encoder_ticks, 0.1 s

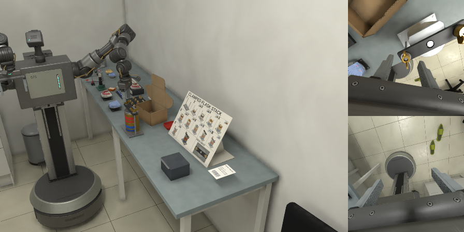R joints 143 30 -89 125 -84 53 -171, 343 -181 350, 0 0 -100, 0 -100 0, 110. L joints -22 132 22 121 -64 30 13, 409 436 204, 0 0 -100, 75 -66 0, 56. Torso joints 698. Base. Camera 2197 -125 1039, -79 40 -46, 45 89 -1
3670,2394,1037,3475,1091,2649,97,110,1803,3547,2296,3420,1324,2385,2191,56,698,0,0,2048

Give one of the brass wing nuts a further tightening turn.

3670,2394,1037,3475,1091,2649,97,110,1855,3578,2298,3387,1292,2460,2159,56,698,0,0,2048
